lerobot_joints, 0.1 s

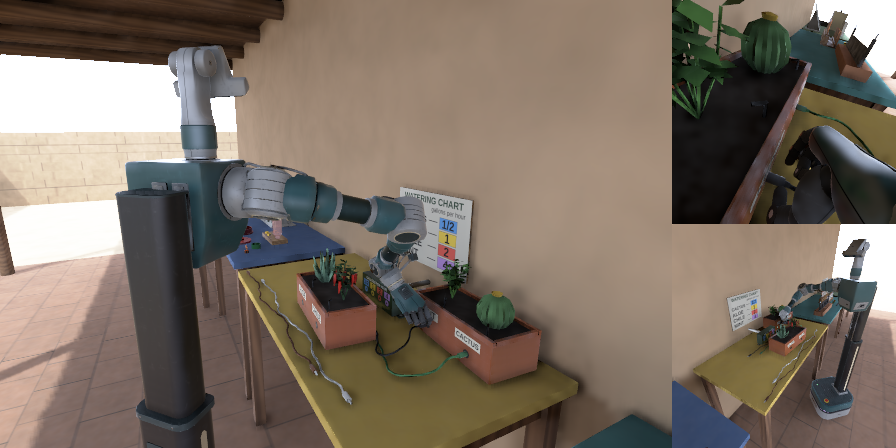R joints 70 52 -111 78 -122 86 6, 484 -455 54, 28 -29 -92, -74 -68 -1, 16, tips 17 25 106, 17 69 108, 6 43 74, -10 41 66, -22 40 59. Torso joints 863. Base. Camera -608 -580 626, 91 35 -23, 36 -93 -1
{"j1.pos": 70.1, "j2.pos": 52.1, "j3.pos": -111.3, "j4.pos": 77.6, "j5.pos": -122.2, "j6.pos": 86.4, "j7.pos": 5.6, "grip.pos": 17, "thumb_x.pos": 17.0, "thumb_y.pos": 24.6, "thumb_z.pos": 106.1, "index_x.pos": 17.0, "index_y.pos": 68.6, "index_z.pos": 107.6, "middle_x.pos": 6.4, "middle_y.pos": 43.2, "middle_z.pos": 74.3, "ring_x.pos": -9.7, "ring_y.pos": 40.7, "ring_z.pos": 65.5, "little_x.pos": -21.6, "little_y.pos": 39.6, "little_z.pos": 59.0, "t1.pos": 863.2, "forward.pos": 0.0, "left.pos": 0.0, "turn_left.pos": 0.0}

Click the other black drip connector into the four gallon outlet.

{"j1.pos": 74.5, "j2.pos": 55.9, "j3.pos": -110.4, "j4.pos": 84.2, "j5.pos": -121.8, "j6.pos": 91.5, "j7.pos": 5.0, "grip.pos": 17, "thumb_x.pos": 16.9, "thumb_y.pos": 24.3, "thumb_z.pos": 106.1, "index_x.pos": 16.4, "index_y.pos": 68.7, "index_z.pos": 107.4, "middle_x.pos": 6.3, "middle_y.pos": 43.2, "middle_z.pos": 73.7, "ring_x.pos": -9.7, "ring_y.pos": 40.7, "ring_z.pos": 65.7, "little_x.pos": -21.1, "little_y.pos": 39.6, "little_z.pos": 58.4, "t1.pos": 863.2, "forward.pos": 0.0, "left.pos": 0.0, "turn_left.pos": 0.0}
